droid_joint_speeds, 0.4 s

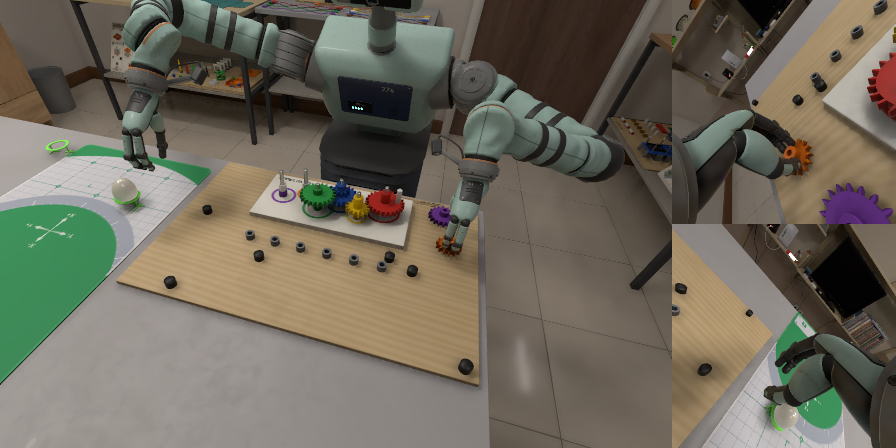R joints 143 94 -105 107 -114 73 -155, 634 -314 125, 0 0 -100, 100 -1 0, 28, tips 13 19 105, 20 60 105, 5 60 105. L joints 69 75 -24 128 95 -111 96, 570 234 33, 0 0 -100, -100 1 0, 16, tips 13 -25 105, 20 -53 106, 5 -54 105. Torso joints 37. Base. Camera 1075 151 482, -71 -19 -67, -29 96 3

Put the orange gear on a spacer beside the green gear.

[0.00, 0.00, 0.00, 0.00, 0.00, 0.00, 0.00, 0.64, 0.000, 0.000, 0.000, 0.000, 0.000, 0.000, 0.000, 0.000, 0.000, 0.00, 0.00, 0.00, 0.00, 0.00, 0.00, 0.00, 1.00, 0.000, -0.007, -0.002, -0.001, 0.005, -0.001, 0.000, 0.002, -0.002, 0.000, 0.000, 0.000, 0.000]
